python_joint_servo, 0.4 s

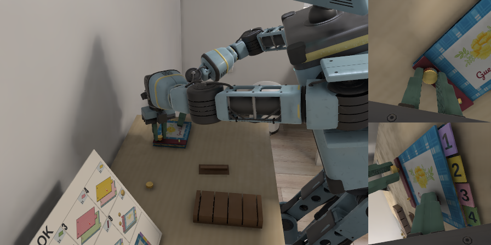R joints 84 51 -87 87 -48 40 8, 520 -164 828, 12 82 -57, -7 -56 -82, 0. L joints 102 -7 -98 46 -93 78 -1, 572 -46 839, 0 0 -100, -82 -57 0, 21. Torso joints 439. Base. Camera 270 978 1537, 17 -84 -52, -98 -19 -2
right.servo_j([1.462, 0.888, -1.526, 1.523, -0.830, 0.694, 0.146])
right.gripper.move(0.000)
left.servo_j([1.788, -0.128, -1.708, 0.806, -1.629, 1.367, -0.011])
left.gripper.move(0.021)
torso.move(0.439)
base.move(0.000, 0.000, 0.000)

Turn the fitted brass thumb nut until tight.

right.servo_j([1.463, 0.883, -1.532, 1.516, -0.836, 0.695, 0.148])
left.servo_j([1.790, -0.128, -1.714, 0.810, -1.622, 1.359, -0.828])
left.gripper.move(0.000)
